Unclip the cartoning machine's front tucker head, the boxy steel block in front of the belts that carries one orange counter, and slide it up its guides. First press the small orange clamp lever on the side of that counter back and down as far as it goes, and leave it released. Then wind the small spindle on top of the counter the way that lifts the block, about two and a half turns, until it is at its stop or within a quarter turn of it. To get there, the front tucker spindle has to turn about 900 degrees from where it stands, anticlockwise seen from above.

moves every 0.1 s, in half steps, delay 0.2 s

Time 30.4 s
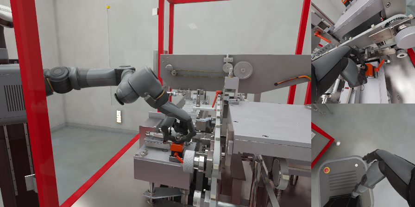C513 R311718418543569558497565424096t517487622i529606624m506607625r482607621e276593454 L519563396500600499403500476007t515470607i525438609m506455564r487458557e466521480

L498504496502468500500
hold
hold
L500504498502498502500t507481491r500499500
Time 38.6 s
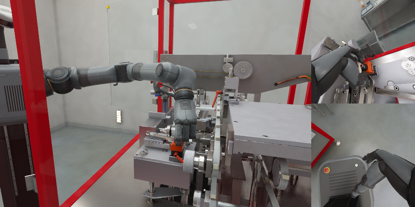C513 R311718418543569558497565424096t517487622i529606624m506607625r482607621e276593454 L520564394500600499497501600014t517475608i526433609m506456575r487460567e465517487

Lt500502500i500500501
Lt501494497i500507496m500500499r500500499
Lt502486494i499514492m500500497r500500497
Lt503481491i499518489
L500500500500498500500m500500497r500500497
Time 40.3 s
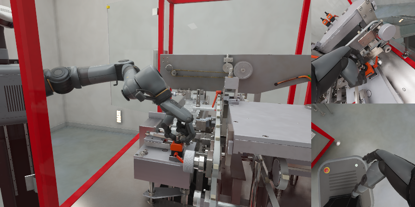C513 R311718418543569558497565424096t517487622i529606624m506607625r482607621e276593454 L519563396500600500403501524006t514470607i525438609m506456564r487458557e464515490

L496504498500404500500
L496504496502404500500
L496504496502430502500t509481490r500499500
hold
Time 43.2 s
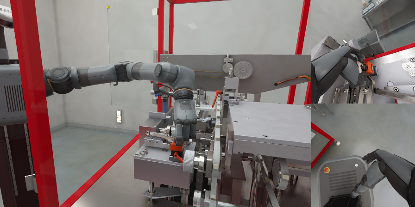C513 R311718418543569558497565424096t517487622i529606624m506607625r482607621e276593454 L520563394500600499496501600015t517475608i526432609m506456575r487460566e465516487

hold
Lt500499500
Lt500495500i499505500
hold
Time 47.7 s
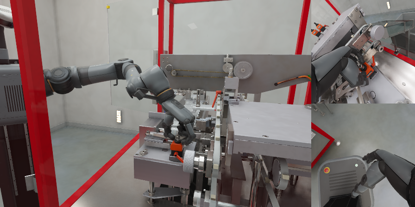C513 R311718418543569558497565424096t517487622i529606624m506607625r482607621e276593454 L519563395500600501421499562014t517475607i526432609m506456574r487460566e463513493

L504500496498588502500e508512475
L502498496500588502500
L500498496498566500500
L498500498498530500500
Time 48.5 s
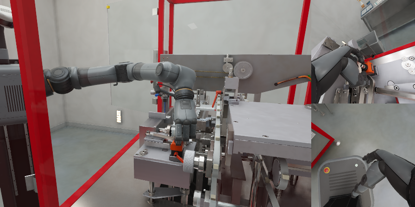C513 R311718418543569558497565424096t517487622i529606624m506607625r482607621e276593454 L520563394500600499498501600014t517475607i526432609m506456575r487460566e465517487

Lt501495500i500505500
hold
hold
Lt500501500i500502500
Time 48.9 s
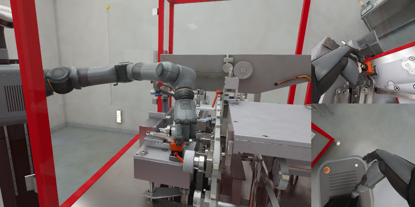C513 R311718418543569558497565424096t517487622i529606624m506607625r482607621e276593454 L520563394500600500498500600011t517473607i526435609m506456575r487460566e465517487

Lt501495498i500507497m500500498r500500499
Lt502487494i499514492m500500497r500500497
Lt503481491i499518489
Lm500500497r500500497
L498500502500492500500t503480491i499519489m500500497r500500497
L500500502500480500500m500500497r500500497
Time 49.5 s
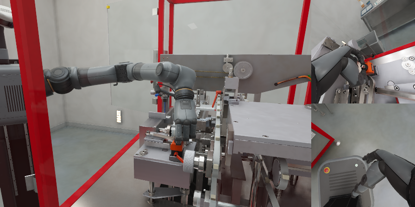C513 R311718418543569558497565424096t517487622i529606624m506607625r482607621e276593454 L520563394500600500498500600007t517471607i525438608m506456572r487460564e465517487

L500500502502460500500m500500497r500500497
L500500504502434498500t505480490m500500497r500500497
L500502504500418498500
L498502504498412500500m500500497r500499498
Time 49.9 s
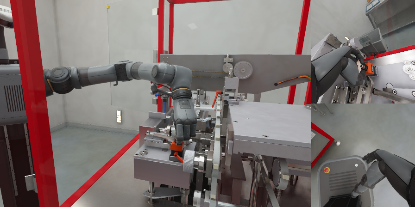C513 R311718418543569558497565424096t517487622i529606624m506607625r482607621e276593454 L520563394500600500482500598006t515470608i525438609m506456569r487460561e464515490

L498502504498410500500
L496502502500408500500
L496502500500406498500i499519488m500499498r500499499
L496502500500404498500
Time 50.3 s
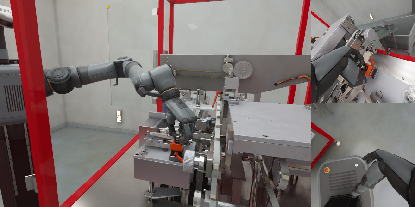C513 R311718418543569558497565424096t517487622i529606624m506607625r482607621e276593454 L520563395500600500428500569006t514470608i525438609m506456566r487459558e463511494

L494502498500402500500e516532439
L494502498500402500500r500499499
L494502496500402500500
L496502496502404500500
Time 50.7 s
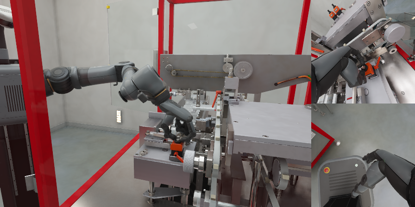C513 R311718418543569558497565424096t517487622i529606624m506607625r482607621e276593454 L519563396500600500400500507006t513470608i525439609m506455564r487458557e465517486

L496502494502416500500
L496504494502450500500t509480489e496510446
hold
hold
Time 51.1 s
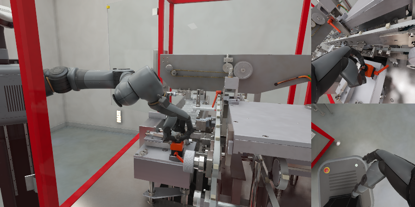C513 R311718418543569558497565424096t517487622i529606624m506607625r482607621e276593454 L518563396501600500418500442006t513469608i525439609m506455564r486457556e466524468

L500504496
hold
L500502496500498502500t506487494i499513493
L500502496500490502500t502497499i500503499
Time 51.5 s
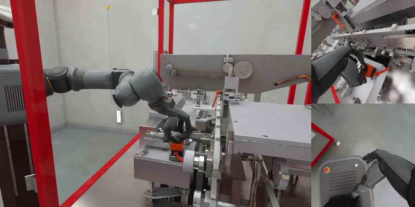C513 R311718418543569558497565424096t517487622i529606624m506607625r482607621e276593454 L518563396501600500423501437006t514469608i525438609m506455564r486457556e466524465

L500502494500488502500t500501500i500499500
L500502494500500502500t500502500i500498500
L500504496500524502500t500503500i500498500
L502504500500558502500t500504501i500498500
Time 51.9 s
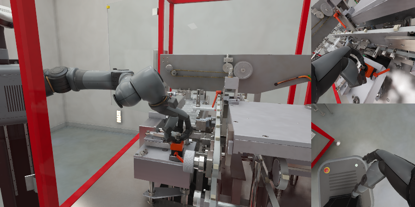C513 R311718418543569558497565424096t517487622i529606624m506607625r482607621e276593454 L518563395501600500426500432007t513470608i525437609m506455564r486457556e466524464

L504500502500586502500t501505500i500496500m500501503r500501502
L502498504500598502500t503505501m500501507r500501505
L502500504500602500500t503503500m500502507r500500506
L504500500500602500500t503500500m500500507r500501505e484456583
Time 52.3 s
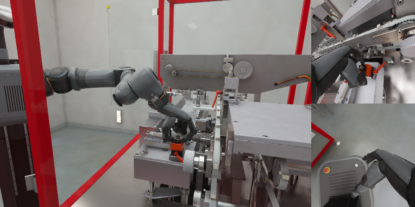C513 R311718418543569558497565424096t517487622i529606624m506607625r482607621e276593454 L519563395500600500404500473013t514474608i526434609m506456565r487458557e467522474

L504500498500602502500m500500505r500501505
L504498498498602502500r500501504
L504498498498600502500m500500502r500501503
L504498498498594502500
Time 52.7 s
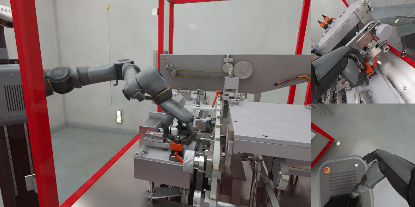C513 R311718418543569558497565424096t517487622i529606624m506607625r482607621e276593454 L519563395500600501411500546015t517476608i526432610m506456573r487459564e464514491

L504500498498590502500
L504500496498586502500
L504500496500588502500
L500500496498566500500
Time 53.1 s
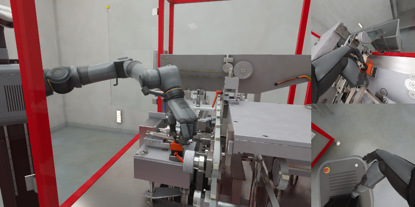C513 R311718418543569558497565424096t517487622i529606624m506607625r482607621e276593454 L520563395500600500461500592015t517475608i526432609m506456575r487460566e463512494

L498500498498532500500
hold
hold
hold
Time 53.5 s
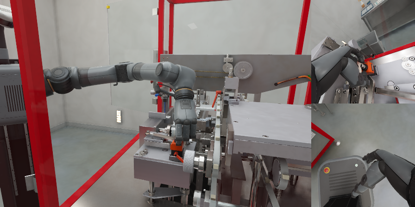C513 R311718418543569558497565424096t517487622i529606624m506607625r482607621e276593454 L520563394500600499498501600015t517475608i526432609m506456575r487460566e465516487

hold
Lt500497500i500504500
Lt500495500i500506500
hold
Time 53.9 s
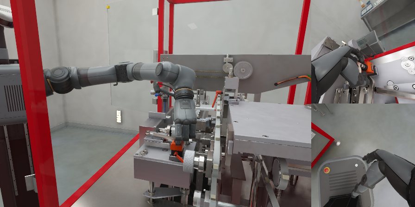C513 R311718418543569558497565424096t517487622i529606624m506607625r482607621e276593454 L520563394500600500497500600015t517475608i526432609m506456575r487460566e465517487

Li500506500
L500500500t500503499i500502499
Lt501494497i499509495m500500499r500500499
Lt502486493i499515490m500500497r500500497
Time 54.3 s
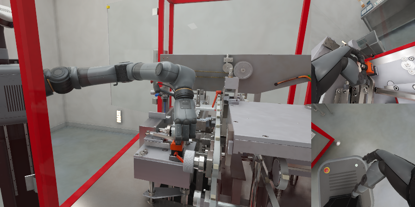C513 R311718418543569558497565424096t517487622i529606624m506607625r482607621e276593454 L520563394500600500497500600008t517472608i525437610m506456575r487460566e465517487

Lt503480491i499519487
L500498502500498500500i499518489m500500497r500500497
L500498502500488500500t503481491i498520488m500500497r500500497
L500500502500472500500m500500497
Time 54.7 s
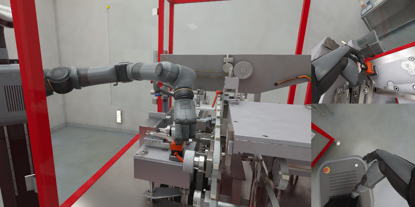C513 R311718418543569558497565424096t517487622i529606624m506607625r482607621e276593454 L520563394500600500497500600007t517471607i525438609m506456572r487460564e465517487

L502500504500446498500m500500497r500500497
L502500506500424498500m500500497r500500497
L500502506500414500500
L498502504500412500500t506481490m500500497r500499498
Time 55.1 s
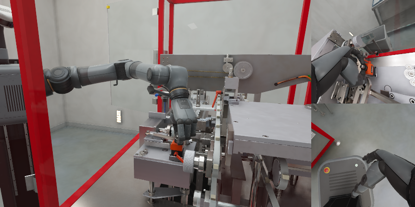C513 R311718418543569558497565424096t517487622i529606624m506607625r482607621e276593454 L520563394500600500469500595007t515470608i525438609m506456568r487460560e464514491

L498502504500410498500
L496502502500406498500
L496502502500404498500m500499498r500499499e513520461
L496502500500404500500
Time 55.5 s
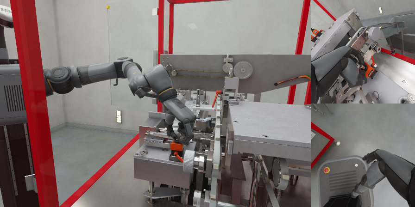C513 R311718418543569558497565424096t517487622i529606624m506607625r482607621e276593454 L519563395500600500417500556006t514470607i525438609m506456565r487459558e463512494

L496504500500404500500
L494504498500406498500t507481490r500499499
L496504498500432498500
L498504498502470500500
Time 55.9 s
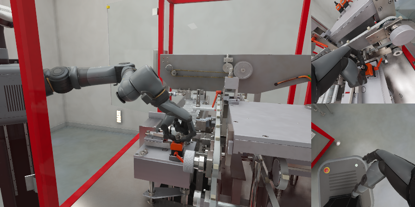C513 R311718418543569558497565424096t517487622i529606624m506607625r482607621e276593454 L519563396500600500401500489007t514470607i525438609m506455564r487458557e466517483

L498504498
hold
L498504498500500502500
Lt506482491i498519488
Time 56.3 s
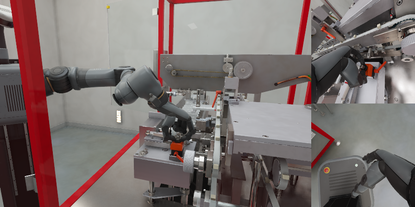C513 R311718418543569558497565424096t517487622i529606624m506607625r482607621e276593454 L518563396501600500405501468007t515470607i525438610m506455564r486457556e467521476

L498502498500494500500t503492497i499509496
L498500498500488500500t500501500i500500501
L498500496500488500500i500499500
Lt500502500i500498500
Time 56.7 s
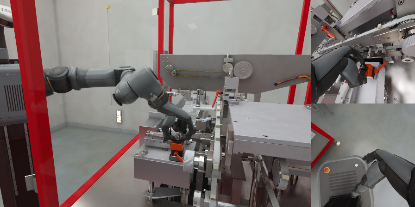C513 R311718418543569558497565424096t517487622i529606624m506607625r482607621e276593454 L518563396501600500406500465007t514470607i525438610m506455564r486457556e467521475

L500492498t500503500i500498499
L500480500t500505501i500497499
L498466500502504496500t502509500i501490499m500501505r500502504
L494456502501510492500t502512502i501486500m500502507r500503506e499480512
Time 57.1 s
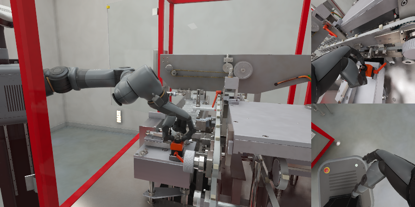C513 R311718418543569558497565424096t517487622i529606624m506607625r482607621e276593454 L518562395500600500408500461011t514473607i526436610m506455564r486457556e467522473

L486444503503518486500t502516509i501483508m500501508r500502508e498472524
L476430506503522480500t501516514i501483515m500500506e496470532
L465426509502524478500t500518513i501483514m500499504r500500504e493468545
L455430511502526478500t501512507
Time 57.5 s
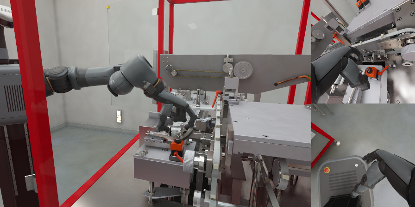C513 R311718418543569558497565424096t517487622i529606624m506607625r482607621e276593454 L517551395509600501405509470033t516487613i527419614m506457571r487460563e466518476

L445438514504526476500i501495502m500500502r500500502
L439446517504524478500m500500501
L435452519504524478500t500501501
L431456519504524478500t500501500
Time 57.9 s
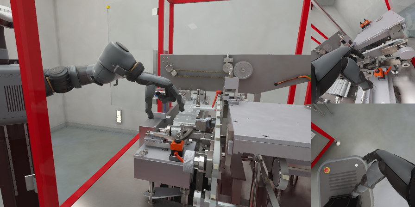C513 R311718418543569558497565424096t517487622i529606624m506607625r482607621e276593454 L507537398527596500404527488055t517502623i528405625m506456574r487460566e465511486

L435464517503522480500
L443472516503518484500
L455480513503514488500
L467486508501510492500
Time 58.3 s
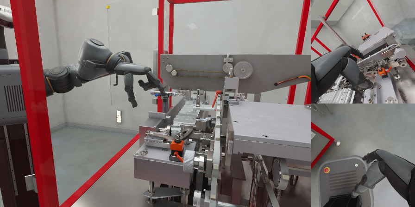C513 R311718418543569558497565424096t517487622i529606624m506607625r482607621e276593454 L493528402542591496409542505056t517503623i528405625m506456575r487460567e461505496

L480494503500506496500
hold
hold
L502500500502500500500
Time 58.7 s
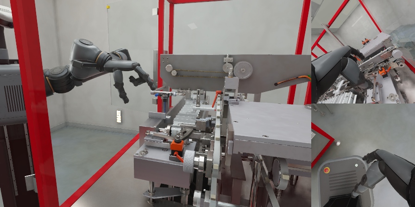C513 R311718418543569558497565424096t517487622i529606624m506607625r482607621e276593454 L487525404547588494413547511056t517503623i528405625m506456575r487460567e458502500

hold
L500500500500500500500
hold
hold
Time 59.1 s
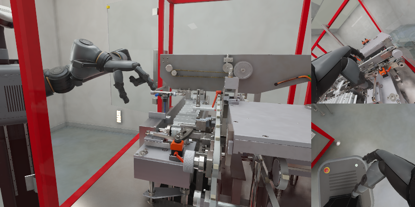C513 R311718418543569558497565424096t517487622i529606624m506607625r482607621e276593454 L487525404547588494413547512056t517503623i528405625m506456575r487460567e458502500

hold
hold
hold
hold
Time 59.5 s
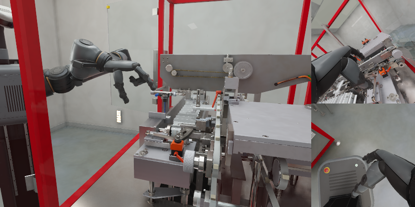C513 R311718418543569558497565424096t517487622i529606624m506607625r482607621e276593454 L487526404547588494413547512056t517503623i528405625m506456575r487460567e458502500

hold
hold
hold
hold
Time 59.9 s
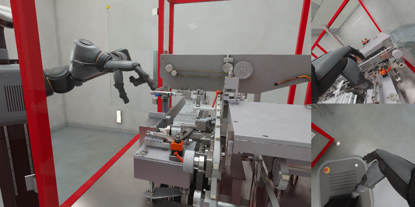C513 R311718418543569558497565424096t517487622i529606624m506607625r482607621e276593454 L487526404547588494413547512056t517503623i528405625m506456575r487460567e458502500

done
